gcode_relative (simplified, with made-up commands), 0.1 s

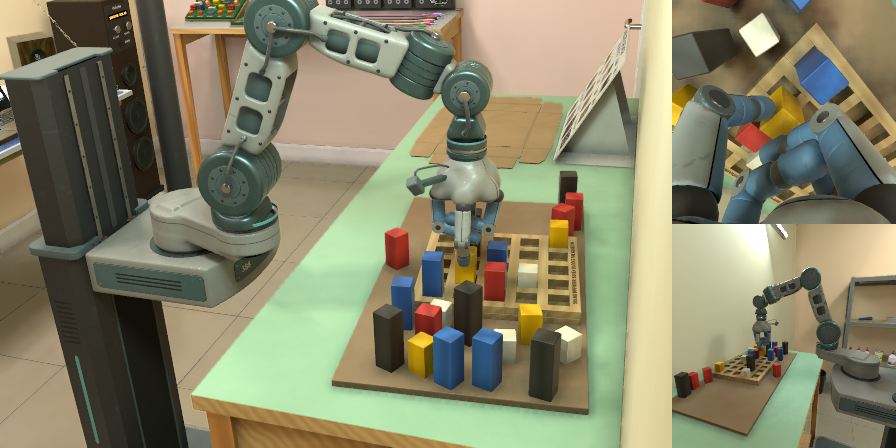R 578 -24 966, -1 0 -100, -11 99 0, 28, tips 0 -24 157, -15 0 128, 0 23 158, 23 0 97. Base. Camera 803 -1115 1536, -34 84 -42, 94 35 -7

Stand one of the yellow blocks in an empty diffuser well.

G91 G1 X-0.1 Y0.2 Z-5.4 A0.0 B0.0 C0.0 S13.3
